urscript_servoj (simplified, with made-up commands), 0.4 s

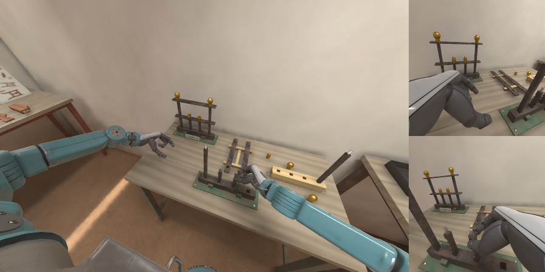R joints 51 33 -79 102 11 -37 110, 490 12 135, 5 73 -68, 100 -6 0, 2, tips 15 33 124, 16 56 126, 7 45 63. L joints 29 73 -43 90 126 -31 -8, 486 344 177, 0 -71 -71, -100 0 0, 36, tips 15 -11 124, 15 -82 125, 6 -43 75. Torso joints 333. Base. Head 21 42. Camera 138 30 656, 70 26 -67, 35 -94 0
right: servoj([0.8906, 0.5708, -1.3785, 1.7790, 0.1835, -0.6378, 1.9194])
right: rq_move(249)
right: set_thumb([0.015, 0.033, 0.124])
right: set_index([0.016, 0.056, 0.126])
right: set_middle([0.007, 0.045, 0.063])
left: servoj([0.5088, 1.2681, -0.7560, 1.5741, 2.2077, -0.5487, -0.1466])
left: rq_move(158)
left: set_thumb([0.015, -0.011, 0.124])
left: set_index([0.015, -0.082, 0.125])
left: set_middle([0.006, -0.043, 0.075])
set_torso([0.333])
set_base([0.000, 0.000, 0.0000])
set_head([0.3606, 0.7288])

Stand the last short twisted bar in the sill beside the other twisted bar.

right: servoj([0.8813, 0.5667, -1.3764, 1.7668, 0.1754, -0.6278, 1.9188])
right: rq_move(255)
right: set_thumb([0.018, 0.050, 0.118])
right: set_index([0.019, 0.038, 0.118])
left: rq_move(160)
left: set_thumb([0.015, -0.012, 0.124])
